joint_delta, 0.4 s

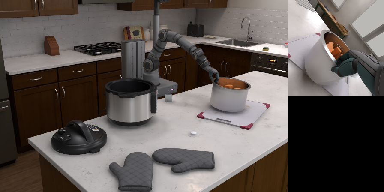R joints -15 22 -14 91 26 27 -28, 606 67 160, 10 2 -99, 97 22 10, 0, tips 13 40 102, 17 48 105, 3 51 105. Torso joints 587. Base. Camera 1816 -1592 753, -71 62 -33, 65 76 0

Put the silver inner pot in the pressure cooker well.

R502345502693489459472500t507529481i498476486m501488493 B500500500
